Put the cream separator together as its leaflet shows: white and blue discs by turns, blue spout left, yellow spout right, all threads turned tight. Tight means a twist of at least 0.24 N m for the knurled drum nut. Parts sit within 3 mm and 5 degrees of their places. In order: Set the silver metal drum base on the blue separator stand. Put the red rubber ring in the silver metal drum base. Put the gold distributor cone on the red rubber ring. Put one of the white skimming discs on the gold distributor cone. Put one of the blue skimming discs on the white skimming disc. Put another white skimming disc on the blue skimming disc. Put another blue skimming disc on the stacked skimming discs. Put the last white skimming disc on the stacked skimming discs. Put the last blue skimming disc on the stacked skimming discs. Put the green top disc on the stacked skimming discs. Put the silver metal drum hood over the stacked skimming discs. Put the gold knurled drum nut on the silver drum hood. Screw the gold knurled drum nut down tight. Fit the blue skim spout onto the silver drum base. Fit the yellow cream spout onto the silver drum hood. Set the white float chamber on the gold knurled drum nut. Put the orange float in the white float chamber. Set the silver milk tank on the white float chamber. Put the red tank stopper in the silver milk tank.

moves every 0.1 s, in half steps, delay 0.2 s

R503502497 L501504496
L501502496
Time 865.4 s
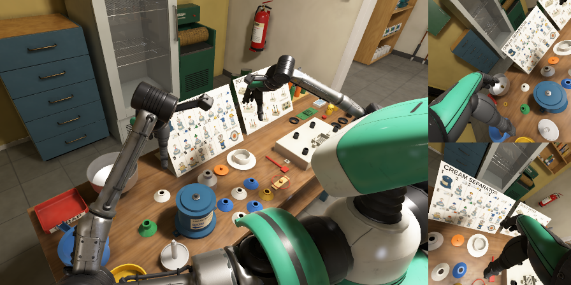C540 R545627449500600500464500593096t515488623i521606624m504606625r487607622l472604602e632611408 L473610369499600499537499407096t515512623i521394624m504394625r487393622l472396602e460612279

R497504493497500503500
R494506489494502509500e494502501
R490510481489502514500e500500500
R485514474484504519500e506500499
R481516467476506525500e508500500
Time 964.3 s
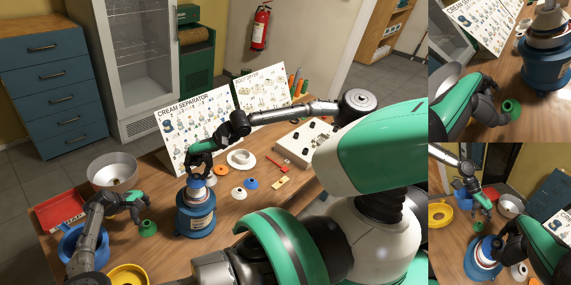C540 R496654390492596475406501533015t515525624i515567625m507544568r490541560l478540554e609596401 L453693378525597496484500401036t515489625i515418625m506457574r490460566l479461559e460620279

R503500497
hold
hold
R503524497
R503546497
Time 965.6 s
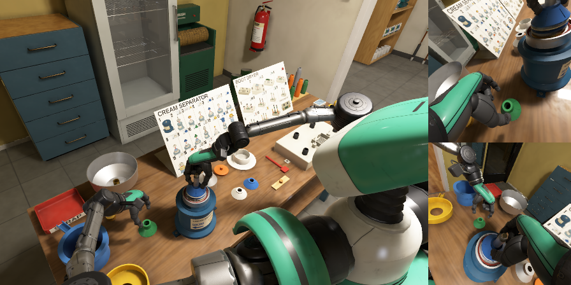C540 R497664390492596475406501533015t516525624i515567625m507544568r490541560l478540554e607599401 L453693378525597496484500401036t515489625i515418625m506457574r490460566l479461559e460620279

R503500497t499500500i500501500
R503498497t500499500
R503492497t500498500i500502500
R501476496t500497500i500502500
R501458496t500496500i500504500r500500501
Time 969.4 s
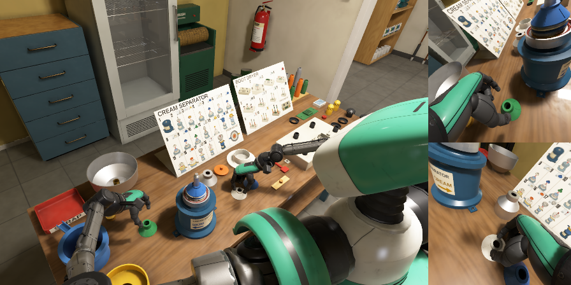C540 R540709424491597476406500533017t516524624i515567626m507544574r490540566l479539560e643628406 L453693378525597496484500401036t515489625i515418625m506457574r490460566l479461559e460620279

R506508493t499506500m500500497r500500497
R506506493m500500497r500500497l501500497
R503504495
R503502495t499505499m500500497r500501498l500501498
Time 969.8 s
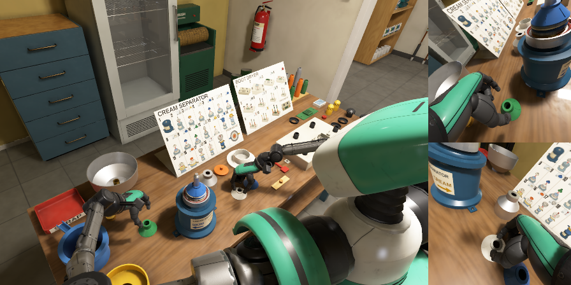C540 R540709424491597476406500533017t516523624i515566625m507544571r490540563l479539557e643628407 L453693378525597496484500401036t515489625i515418625m506457574r490460566l479461559e460620279

R503500495
R503500495e487506501
R503498495e487504501
R501494494r500501499l500501499
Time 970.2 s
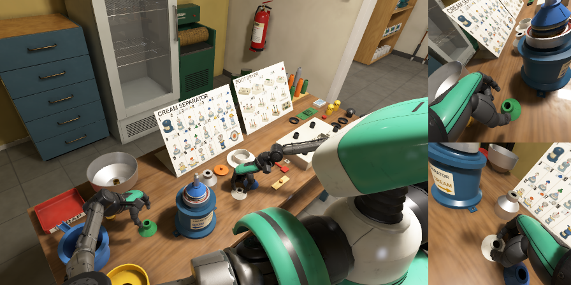C540 R540709424492597476406500533016t515524624i515566626m507544567r490541560l479540554e643628407 L453693378526597496484500401036t515489625i515418625m506457574r490460566l479461559e460620279

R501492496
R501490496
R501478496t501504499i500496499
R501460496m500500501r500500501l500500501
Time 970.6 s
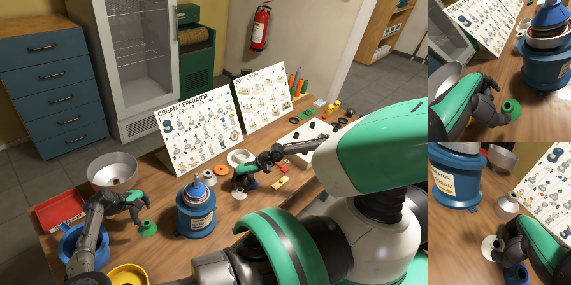C540 R541708423492597475406500533016t515524624i515566626m507544567r490542559l479541553e643626407 L453693378525597496484500401036t515489625i515418625m506457574r490460566l479461559e460620279

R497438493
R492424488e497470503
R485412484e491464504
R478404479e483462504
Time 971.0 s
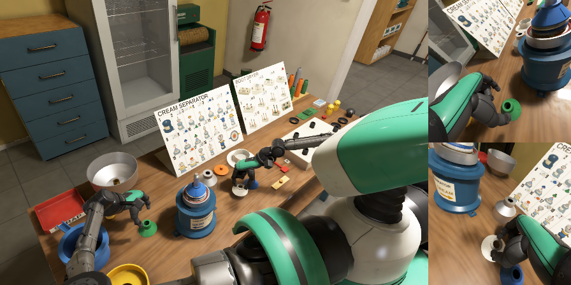C540 R540701423492597476406500533016t515524624i515566626m507544567r490542560l478541554e645623407 L453693378526597496484500401036t515489625i515418625m506457574r490460566l479461559e460620279

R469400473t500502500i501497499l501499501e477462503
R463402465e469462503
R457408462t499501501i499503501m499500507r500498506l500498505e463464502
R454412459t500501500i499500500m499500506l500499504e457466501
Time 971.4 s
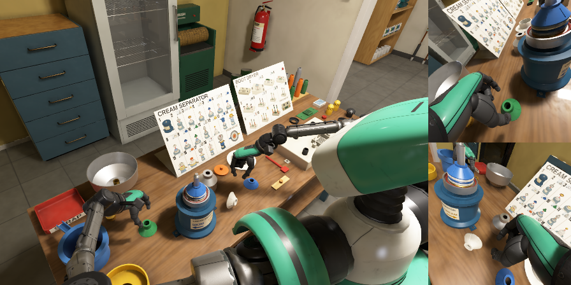C540 R536682420491597476406500533010t516528623i516562625m507544567r490542560l478541554e645613408 L453693378526597496484500401036t515489625i515418625m506457574r490460566l479461559e460620279

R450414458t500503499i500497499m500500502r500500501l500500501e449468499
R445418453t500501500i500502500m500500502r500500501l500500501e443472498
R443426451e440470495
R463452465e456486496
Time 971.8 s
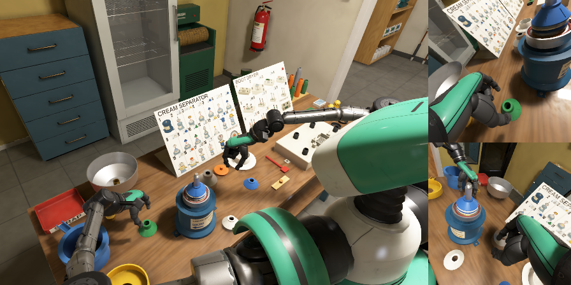C540 R527664413492597476406500533008t515529624i516561624m506544572r490540565l479539558e638603407 L453693378525597496484500401036t515489625i515418625m506457574r490460566l479461559e460620279

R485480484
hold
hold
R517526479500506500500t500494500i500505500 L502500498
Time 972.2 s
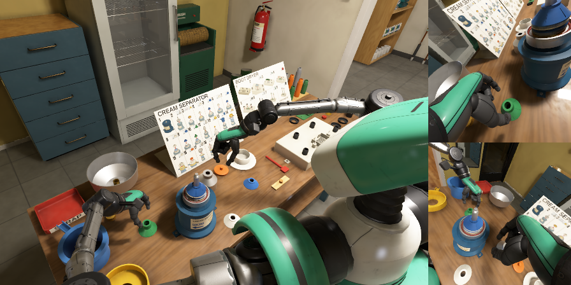C540 R518653406492597476406500533010t515529624i515565625m506543574r490540565l478539559e631598406 L453693378526597496484500401036t515489625i515418625m506457574r490460566l479461559e460620279

R531554460500512500500t500489500i500511500 L502500498
R542580450500514500500t500484500i500515500
R542592450500516500500t500487500i500513500
R539602451500518500500e501532506
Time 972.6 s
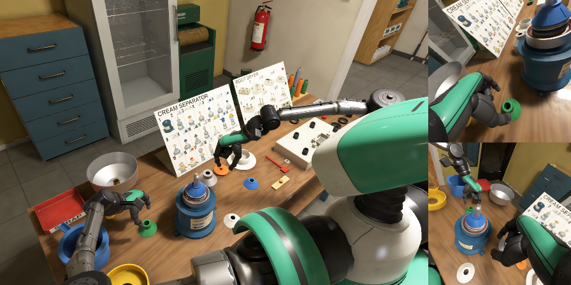C540 R521658403491597476407500537017t515524624i516570625m506543574r490540566l478539559e634598406 L453693378526597496484500401036t515489625i515418625m506457574r490460566l479461559e460620279

R537608455500518500500e498546508
R531610462500516500500 L501502496
R525606469500516500500
R517598477500514500500
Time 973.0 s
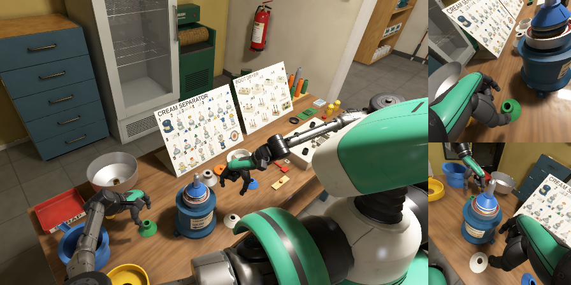C540 R528677395488597477412500547036t515512624i516582625m506543574r490540566l478539559e637603407 L453693378525597496484500401036t515489625i515418625m506457574r490460566l479461559e460620279

R511580486500510500500e490562500
R506548493502506500500e488532499
Re490510500
R501502496
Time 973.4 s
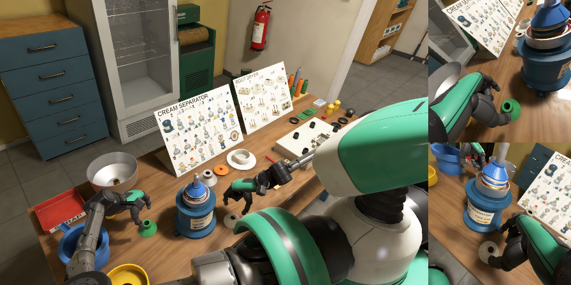C540 R532696390486596478417500555037t515511624i516582625m506543574r490540566l478539559e637618408 L453693378525597496484500401036t515489625i515418625m506457574r490460566l479461559e460620279

hold
hold
hold
R500526498t500504500i500497500
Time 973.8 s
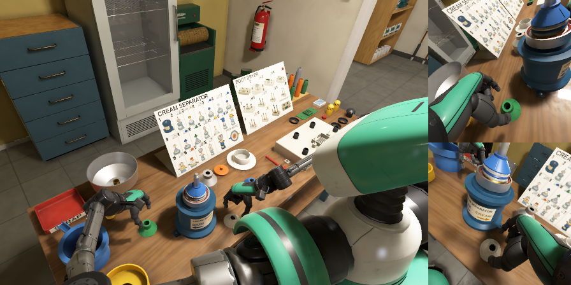C540 R532698390485597479417499556037t515511624i516582625m506543574r490540566l478539559e636619408 L453693378525597496484500401036t515489625i515418625m506457574r490460566l479461559e460620279

R498550500t500510500i500491500
R500560498t500513500i500488500
R500552498t500511500i500489500
R501538496500500500500t500509500i500490500
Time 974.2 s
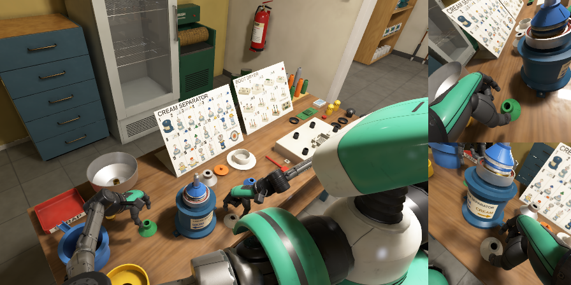C540 R532704390485597479417500556028t515517624i515577625m506543574r490540566l478539559e635623408 L453693378525597496484500401036t515489625i515418625m506457574r490460566l479461559e460620279

R501524496t500501500i500498500m500500499
R503514497t500503499i500497499m500500497r500500498l501501498
Rr500500497
R503510497m500500497l501500497
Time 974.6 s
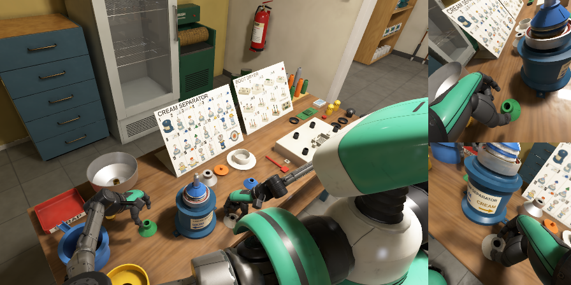C540 R531709390485597479417499556017t515524624i515569625m506543574r490540565l478539559e635628407 L453693378525597496484500401036t515489625i515418625m506457574r490460566l479461559e460620279

R503508497m500500497r500500497l500500498
R503506497
R503504497m500500497r500501498l500501498
R503502497
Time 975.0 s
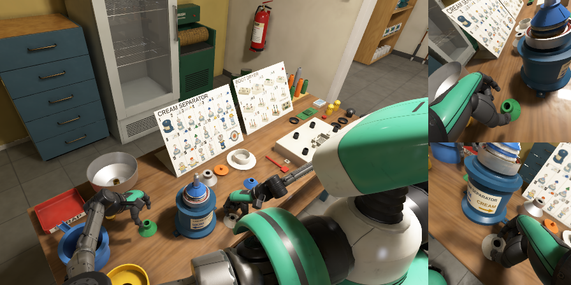C540 R531710391485597479417499556017t515524624i515569625m506543570r491540562l479539556e635628407 L453693378525597496484500401036t515489625i515418625m506457574r490460566l479461559e460620279

hold
R503500497t500504500m500501499r499501498l500500499
R503498497i501496500
R503496497
R501494496t499504499i500495499e489486502
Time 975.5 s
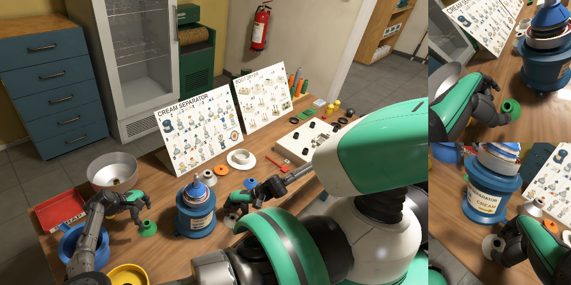C540 R532709390485597479417500556017t515524624i515569625m506544567r490541560l479540554e635628407 L453693378525597496484500401036t515489625i515418625m506457574r490460566l479461559e460620279

R500492498t500505499i500495499
R500490498
hold
R503498497t500503500i500497500
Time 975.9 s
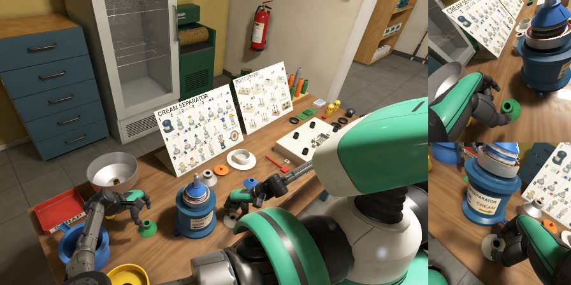C540 R531708390485597479417500556015t515526624i515567625m506544567r490541559l478540554e635626407 L453693378525597496484500401036t515489625i515418625m506457574r490460566l479461559e460620279

Rm500500501r500500501
Rl501500501
Rt501504499i501495499
R501490496
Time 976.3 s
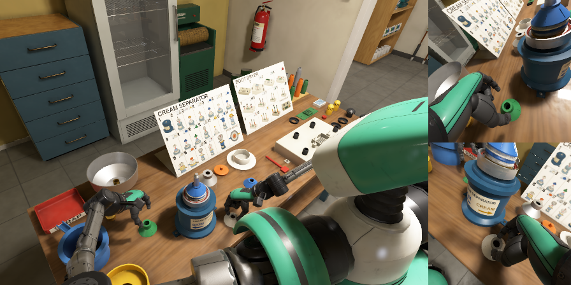C540 R532707390485597479417500556015t515526624i515568625m506544567r490541559l478540554e635625408 L453693378525597496484500401036t515489625i515418625m506457574r490460566l479461559e460620279

R501468496
R498442498
R497422497e499442504
R492408498e495430503
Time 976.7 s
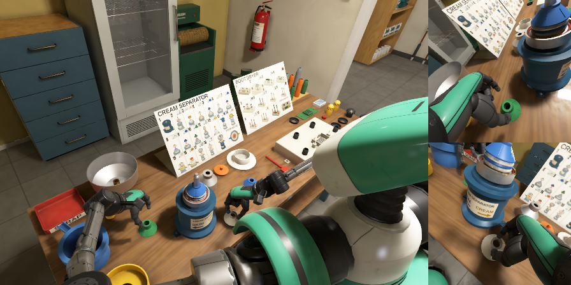C540 R532703390485597479417500556015t515526624i516567625m506544567r490541560l479540554e635624408 L453693378526597496484500401036t515489625i515418625m506457574r490460566l479461559e460620279

R488398497e494428501
R482396496e491432496
R476392497e485434493 L500500498
R470394495e481440492
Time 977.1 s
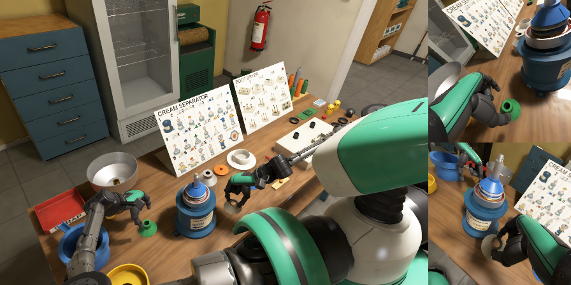C540 R529684391485597479417499556015t515526624i516567625m506544567r490541560l479540554e636611408 L453693378526597496484500401036t515489625i515418625m506457574r490460566l479461559e460620279

R464400494e472448490
R456400496
R448400497
R442412495
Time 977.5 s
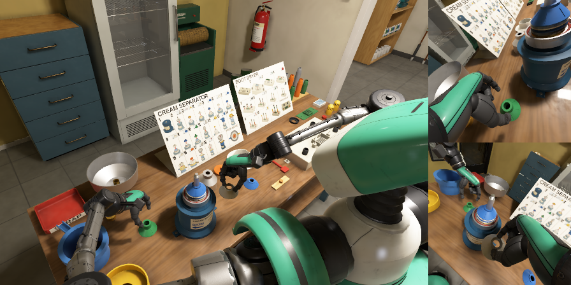C540 R523662390485597479417500556015t515526624i516567625m506544567r490541560l479540554e633598406 L453693378525597496484500401036t515489625i515418625m506457574r490460566l479461559e460620279

R431414495
R423432495e426486482
R413456495e415498479
R425494496e422514483
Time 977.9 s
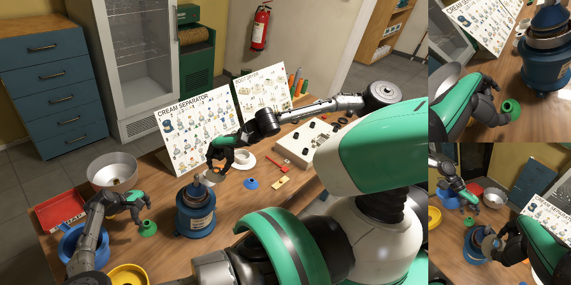C540 R510644390485597479417500556015t515526624i516567625m506544567r490541560l479540554e624590403 L453693378525597496484500401036t515489625i515418625m506457574r490460566l479461559e460620279

R452532495
R482548498
R498530500
hold
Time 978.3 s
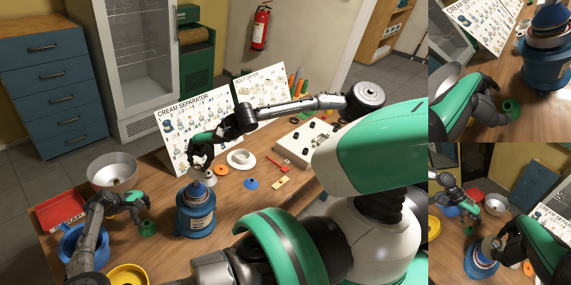C540 R497644390486597478417501556015t515526624i516567625m506544567r490541560l479540554e610590400 L453693378526597496484500401036t515489625i515418625m506457574r490460566l479461559e460620279

R503502497
hold
hold
hold
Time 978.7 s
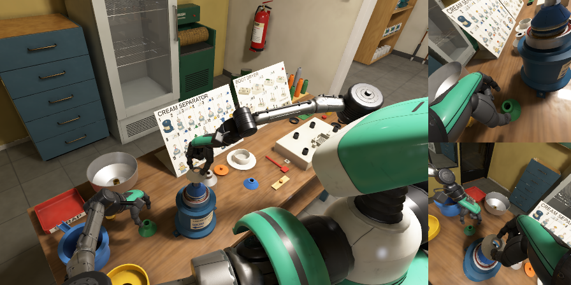C540 R497646390485597479417500556015t515526624i516567625m506544567r490541560l479540554e609591400 L453693378525597496484500401036t515489625i515418625m506457574r490460566l479461559e460620279

R502510498
R502520498
R503524497
R501522496
R501518496
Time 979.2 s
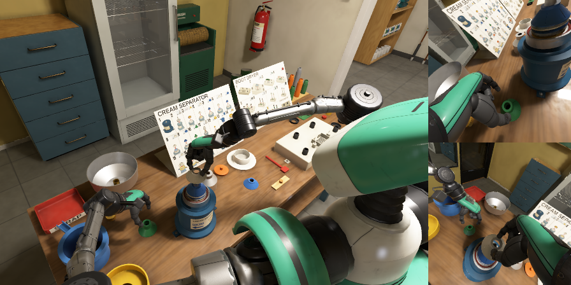C540 R497648390485597479417500556015t515526624i516567625m506544567r490541560l479540554e609592400 L453693378525597496484500401036t515489625i515418625m506457574r490460566l479461559e460620279

R501516496
R503516497
R503516497
R503512497
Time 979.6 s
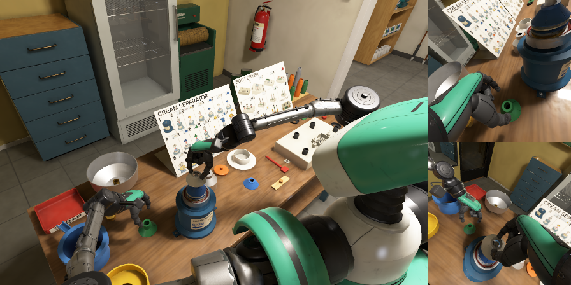C540 R497652390485597479417500556015t515526624i516567625m506544567r490541560l479540554e609594401 L453693378526597496484500401036t515489625i515418625m506457574r490460566l479461559e460620279

hold
hold
hold
hold
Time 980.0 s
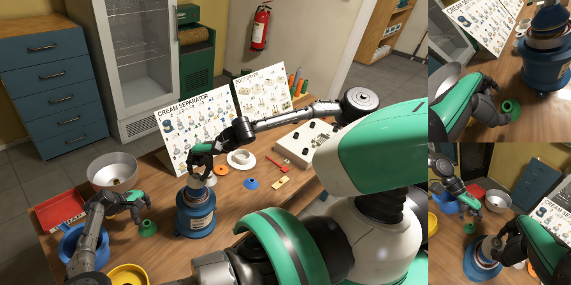C540 R497654390485597479417500556015t516526624i516567625m506544567r490541560l479540554e609595401 L453693378525597496484500401036t515489625i515418625m506457574r490460566l479461559e460620279

hold
hold
hold
hold
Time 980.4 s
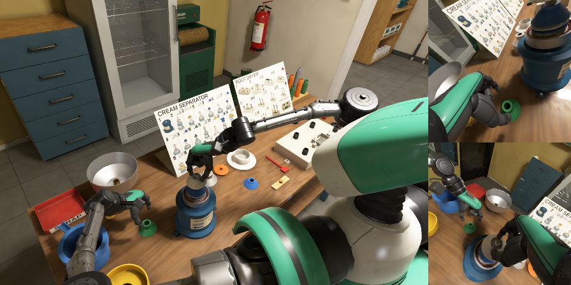C540 R497654390485597479417500556015t515526624i516567625m506544567r490541560l479540554e609595401 L453693378525597496484500401036t515489625i515418625m506457574r490460566l479461559e460620279

R501520496e494512501
R501540496
R501546496
R503538497
